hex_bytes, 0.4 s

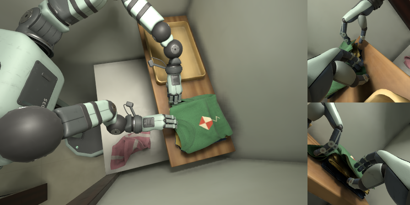R 118 557 111, 76 64 3, 64 -76 3, 28, tips 12 19 104, 18 60 105, 3 60 105, -11 61 102. L 129 587 217, 5 96 -27, -16 28 95, 22, tips 12 -22 104, 17 -56 105, 3 -57 105, -10 -56 102. Base. Camera 965, 9 94 32, 99 -10 0

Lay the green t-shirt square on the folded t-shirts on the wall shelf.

800800800800800800B8F8007C58018007D98008007C08008007D08007FD7FC804800800800DF88027DD80080082780180083E801800840800800800800
